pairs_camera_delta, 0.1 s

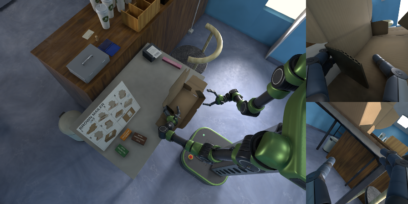R 458 -38 1614, -98 -17 -7, 19 -89 -41, 109, tips 0 -63 145, 12 63 147, -12 63 147. L 149 36 1470, 5 -87 49, 93 22 29, 83, tips 0 47 146, 12 -55 146, -12 -51 147. Base. Camera 2170, 4 -39 -92

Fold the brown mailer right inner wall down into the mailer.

R: position x=-1 y=-1 z=+1 rotation rx=+0.0 ry=+0.1 rz=+0.0 grip=-1 index index_x=+0 index_y=+0 index_z=+0 middle middle_x=+0 middle_y=+0 middle_z=-1 | L: position x=+0 y=+5 z=+10 rotation rx=-0.4 ry=-2.4 rz=+0.3 grip=+3 thumb thumb_x=+0 thumb_y=+5 thumb_z=+0 index index_x=+0 index_y=+4 index_z=+0 middle middle_x=+0 middle_y=+0 middle_z=+0 | base forward=+0 left=+0 turn_left=+0.0
